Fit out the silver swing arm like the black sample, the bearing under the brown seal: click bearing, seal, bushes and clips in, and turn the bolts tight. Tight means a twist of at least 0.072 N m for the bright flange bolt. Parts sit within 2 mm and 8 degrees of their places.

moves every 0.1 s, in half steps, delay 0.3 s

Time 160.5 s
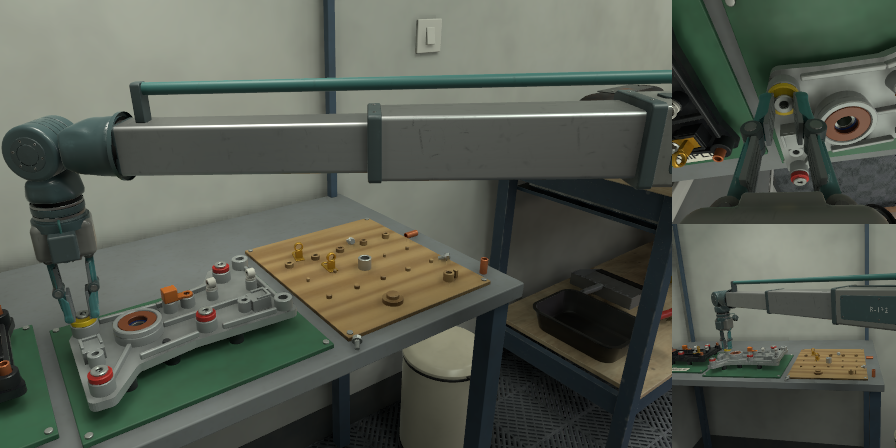C523 R410599410500600500592500540018e435541409

hold
R500492500
R502478500
R523462509
R558454523
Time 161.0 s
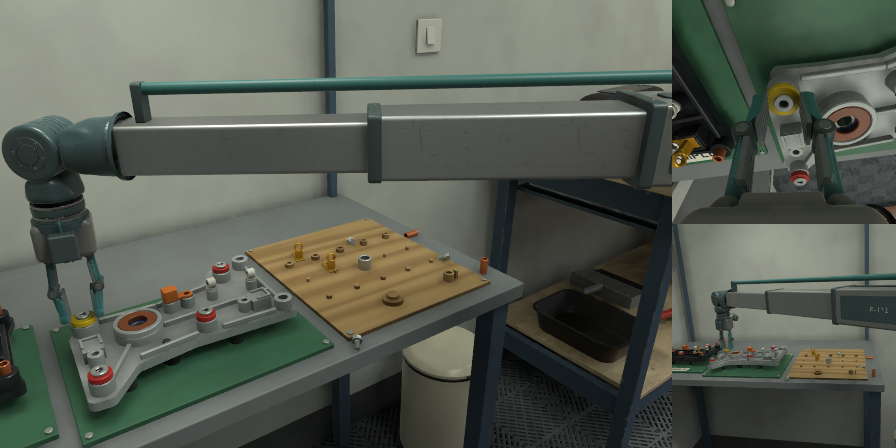C523 R410599410500600500592500540030e435541409

R598460539
R631476551500498500500
R650494560
R660508565500496500500
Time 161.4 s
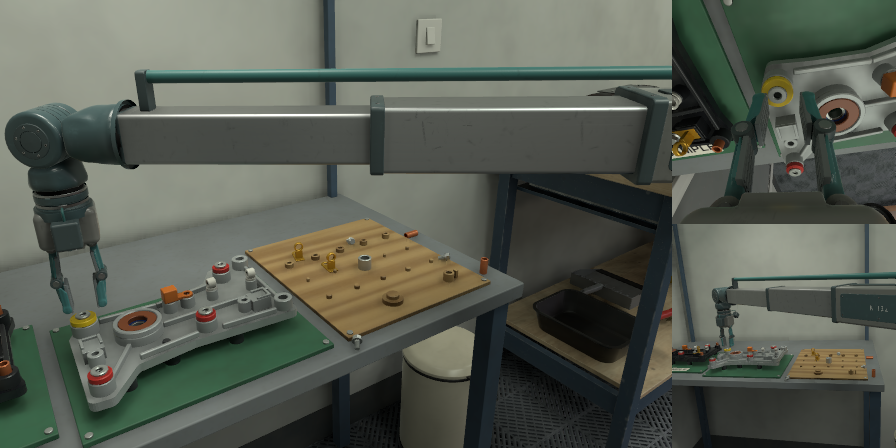C523 R414593412500600500592500540030e442535412

R662514565
R662516565
R662516563500498498500
R662516565
